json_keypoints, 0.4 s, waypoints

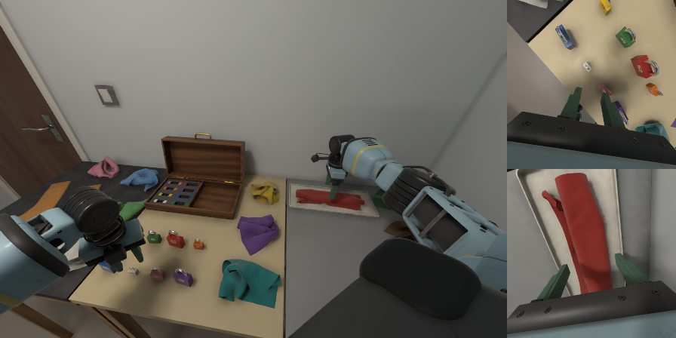R 505 -642 878, -2 0 -100, 76 -65 -2, 84. L 547 88 928, 9 1 -100, 0 -100 -1, 36. Base. Head -31 34. Camera 151 -46 1401, 70 -43 -57, -52 -85 0
{"right": {"points": [507.4, -643.0, 997.9, 466.0, -608.7, 878.8, 544.7, -676.2, 877.1]}, "left": {"points": [535.6, 86.4, 1047.6, 546.7, 59.6, 927.9, 546.5, 115.8, 928.4]}, "base": [0.0, 0.0, 0.000], "head": [-0.549, 0.601]}

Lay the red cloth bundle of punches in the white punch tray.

{"right": {"points": [507.6, -644.0, 988.1, 468.7, -611.1, 868.7, 543.7, -675.4, 867.4]}}
